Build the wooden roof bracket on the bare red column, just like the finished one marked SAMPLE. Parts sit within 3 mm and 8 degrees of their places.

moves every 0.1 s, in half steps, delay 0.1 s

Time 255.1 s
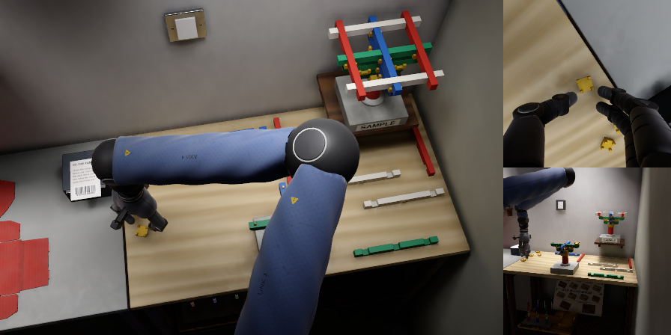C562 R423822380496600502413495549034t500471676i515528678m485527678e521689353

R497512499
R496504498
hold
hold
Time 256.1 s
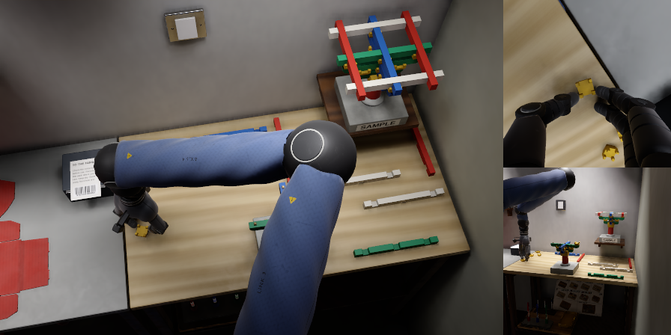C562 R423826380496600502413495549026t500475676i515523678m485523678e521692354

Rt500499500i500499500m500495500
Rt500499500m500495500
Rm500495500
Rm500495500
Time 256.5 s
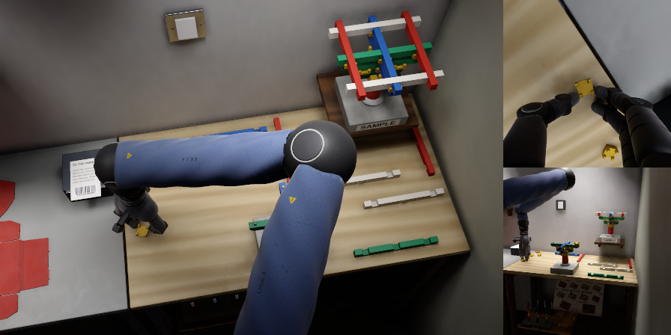C562 R423826380496600502413495549022t500475677i515521679m485518678e521692354

Rm500495500
Rm500495500
Rm500495500
Rm500495500
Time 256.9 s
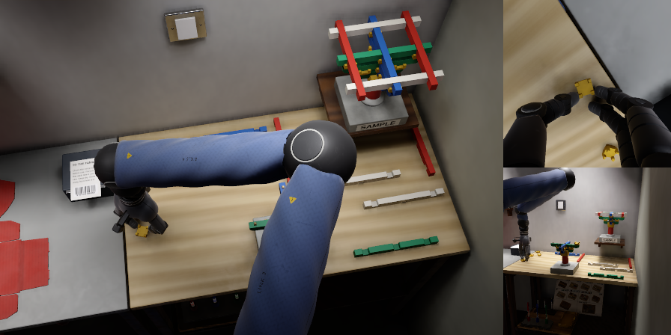C562 R423826380496600502413495549020t500475677i515522679m485512678e521692354

Rt500503499i500497499m500499499
Rt500505498i500494498m500498498
hold
Rt500505499
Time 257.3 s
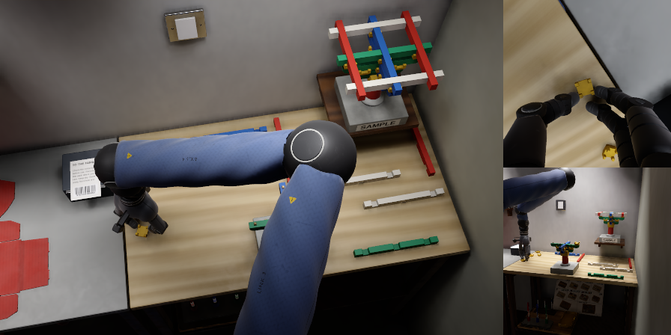C562 R423826380496600502413495549016t500476676i515521678m485508677e521692354

hold
hold
R499480498e501484494
R503462498
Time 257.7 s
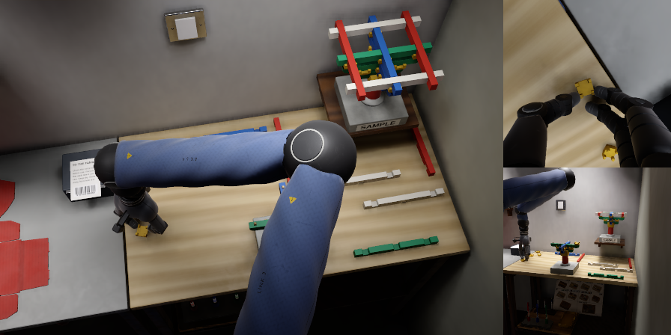C562 R423826380496600502413495549015t500477676i515521678m485507676e521692354

R523452492500498500500
R547452484500494500500
R567446475500492500500e570462457
R576440467499492498500e576454448
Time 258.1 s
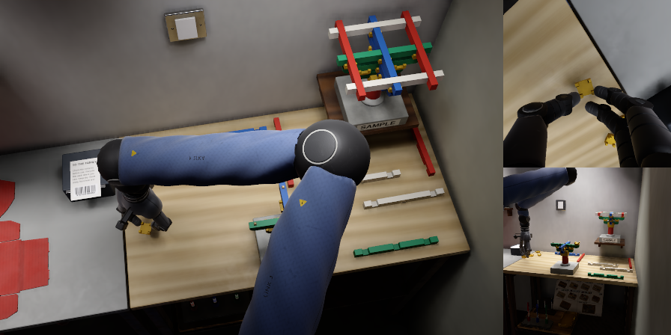C562 R429818378496600502412495548015t500477676i515521678m485507676e527685349

R579438463499492498500e579456442
R576438463499492498500e579460439
R578438461497492499500e578460433
R578438461497494499500
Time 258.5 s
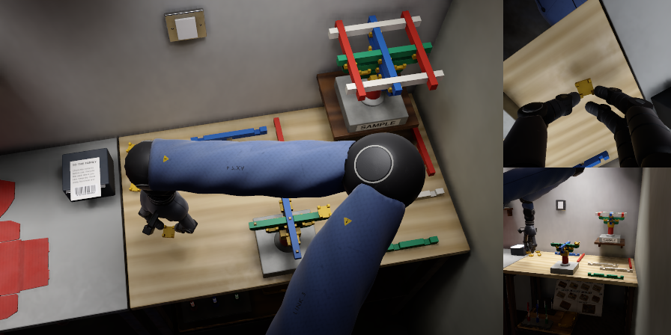C562 R446805371496600503409495542015t500477676i515521678m485507676e543675336

R578438466499494498500
R579438468499492498500e571468423
R583440470499492498500e570470416
R584442472499492498500e567476416
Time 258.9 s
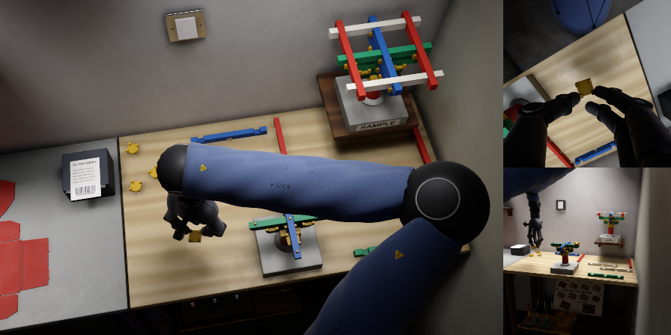C562 R463792363495600502407495537015t500477676i515521678m485507676e560667319

R586444475496492498500e567484416
R588448478496492498500e563488416
R593454482499494498500e560494413
R596460483499494498500e559500414
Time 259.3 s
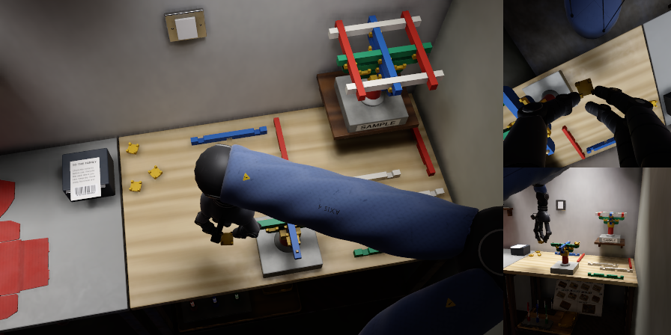C562 R482780357495600501405495532015t500477676i515521678m485507676e574663300

R597472484499492498500e554508422
R597484487498492497500e551516431
R583500489498492497500e543522446
R569510489501494497500e533522455
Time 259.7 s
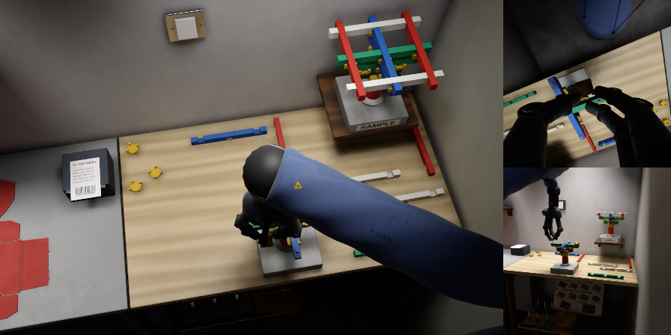C562 R503774354495600501404495526015t500477676i515521678m485507676e586664282

R549514492501494497500
R535514492499492498500
R520510494499492498500
R511506495501494497500
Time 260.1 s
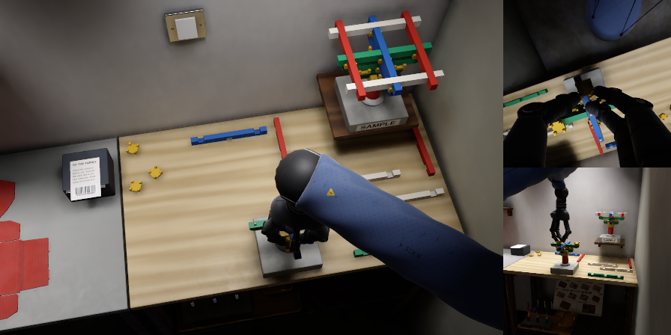C562 R515778352495600500402495521015t500477676i515521678m485507676e592668275

R503500498501496497500
R499498498
hold
hold
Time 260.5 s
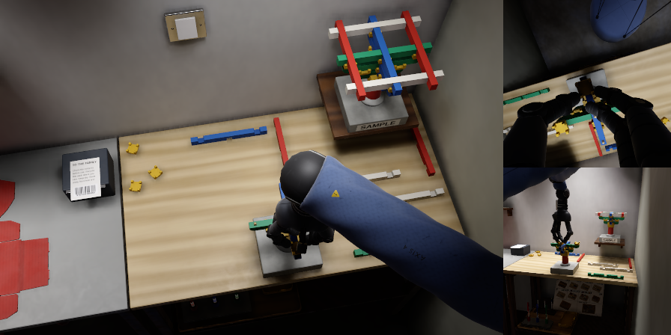C562 R517779351496600500402496518015t500477676i515521678m485507676e593669274

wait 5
R494496499
hold
hold
hold
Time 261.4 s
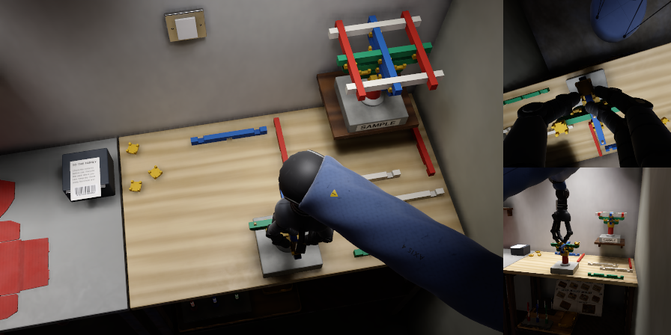C562 R517778351496600500402496518015t500477676i515521678m485507676e593669274

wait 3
R499500498
R501504497499502503500
R501508497499504503500
R501508497
R499508498
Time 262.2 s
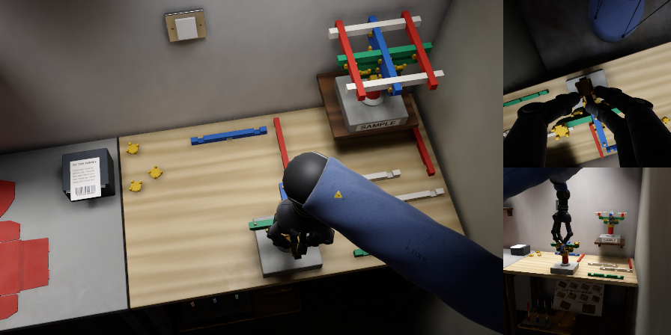C562 R518780351495600500402495519015t500477676i515521678m485507676e594670274

R497506499
R497504499
hold
hold
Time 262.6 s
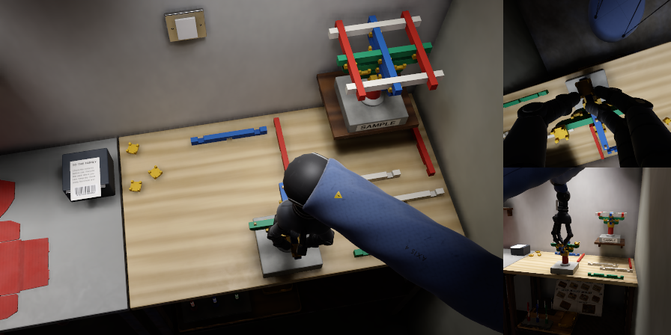C562 R518782351495600500402495520015t500477676i515521678m485507676e594671274

hold
Rt500502499i500497499
Rt500501500i500499500
Rt500499500i500501500m500502500
